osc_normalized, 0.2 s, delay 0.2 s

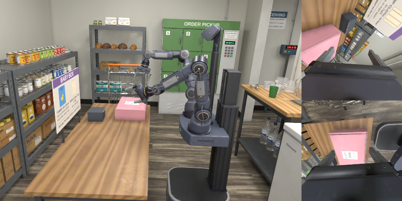R 503 -299 241, 20 14 -97, -98 0 -21, 110. L 545 99 218, 83 -43 -36, 50 30 81, 110. Base. Camera 382 1615 666, 2 -95 -30, -100 -3 4

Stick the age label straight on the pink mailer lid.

done
